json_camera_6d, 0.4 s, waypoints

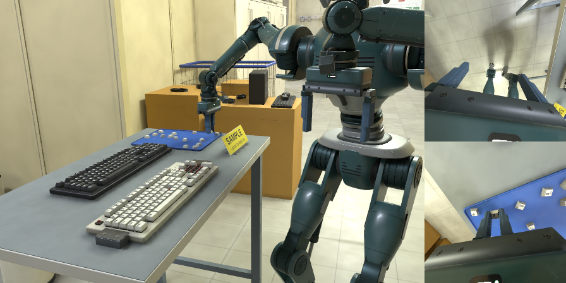R -9 -47 1553, 3 96 27, -49 25 -84, 17. L 239 -22 747, 3 96 27, -72 -17 67, 110. Base. Camera 419, -3 -96 -28
{"right": {"position": [-0.009, -0.047, 1.553], "rotation": [0.873, 0.109, -0.476, -0.487, 0.252, -0.836], "gripper": 0.017}, "left": {"position": [0.239, -0.022, 0.747], "rotation": [-0.696, 0.217, -0.685, -0.718, -0.171, 0.675], "gripper": 0.110}, "base": [0.000, 0.000, 0.000]}

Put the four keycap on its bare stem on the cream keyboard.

{"right": {"position": [-0.022, -0.045, 1.467], "rotation": [0.461, 0.232, -0.857, -0.887, 0.152, -0.436], "gripper": 0.014}, "left": {"position": [0.239, -0.023, 0.747], "rotation": [-0.696, 0.217, -0.685, -0.718, -0.172, 0.675], "gripper": 0.110}, "base": [0.000, 0.000, 0.000]}
